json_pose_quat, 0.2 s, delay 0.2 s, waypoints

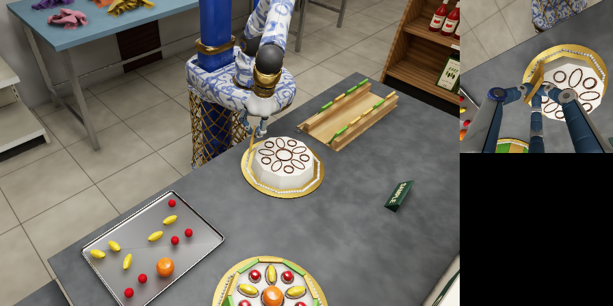R 376 -305 975, -8 -3 -100, 82 57 -9, 5, tips 0 -16 146, 6 4 146, -7 4 146. Base. Camera 931 -932 1675, -53 49 -69, 68 74 1
{"arm": {"position": [0.376, -0.305, 0.975], "rotation": [0.029, -0.462, -0.886, 0.034], "gripper": 0.005, "thumb": [0.000, -0.016, 0.146], "index": [0.006, 0.004, 0.146], "middle": [-0.007, 0.004, 0.146]}, "base": [0.000, 0.000, 0.000]}

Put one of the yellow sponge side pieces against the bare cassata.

{"arm": {"position": [0.376, -0.319, 0.942], "rotation": [0.023, -0.456, -0.889, 0.036], "gripper": 0.000, "thumb": [0.000, -0.010, 0.144], "index": [0.001, 0.001, 0.143], "middle": [-0.001, 0.001, 0.142]}}
